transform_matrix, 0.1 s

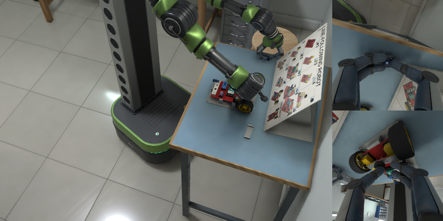R 590 7 881, -40 19 -90, -11 -98 -16, 13, tips 0 -15 146, 12 14 147, -12 15 146. L 517 302 807, -3 -2 -100, 83 55 -4, 7, tips 0 14 130, 12 -11 131, -12 -11 131. Base. Camera 1084 -880 2059, -45 40 -80, 71 70 -5
right matrix: 0.910 -0.108 -0.400 0.590 -0.031 -0.981 0.193 0.007 -0.413 -0.164 -0.896 0.881; gripper: 0.013; thumb: 0.000 -0.015 0.146; index: 0.012 0.014 0.147; middle: -0.012 0.015 0.146
left matrix: -0.552 0.833 -0.034 0.517 0.834 0.551 -0.019 0.302 0.003 -0.039 -0.999 0.807; gripper: 0.007; thumb: 0.000 0.014 0.130; index: 0.012 -0.011 0.131; middle: -0.012 -0.011 0.131
base: 0.000 0.000 0.000

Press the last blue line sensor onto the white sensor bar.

right matrix: 0.910 -0.107 -0.400 0.589 -0.033 -0.982 0.186 0.007 -0.413 -0.156 -0.897 0.877; gripper: 0.015; thumb: 0.000 -0.018 0.147; middle: -0.012 0.014 0.146
left matrix: -0.552 0.833 -0.035 0.517 0.834 0.551 -0.019 0.302 0.004 -0.040 -0.999 0.806; gripper: 0.003; thumb: 0.000 0.011 0.128; index: 0.012 -0.009 0.130; middle: -0.012 -0.009 0.130
